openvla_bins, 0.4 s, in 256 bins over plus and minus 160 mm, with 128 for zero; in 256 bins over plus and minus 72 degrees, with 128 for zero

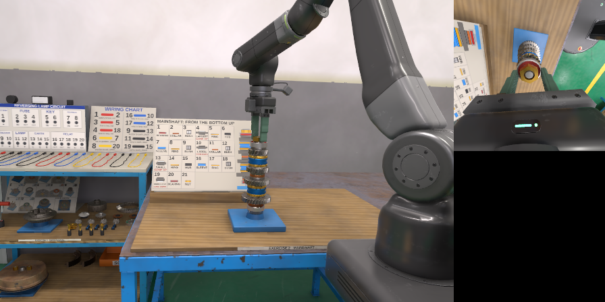R 99 -44 1013, -3 99 15, 35 15 -92, 48. Base. Camera 403, 3 -99 -16

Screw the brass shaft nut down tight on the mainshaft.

128 128 129 128 128 128 26 128 128 128
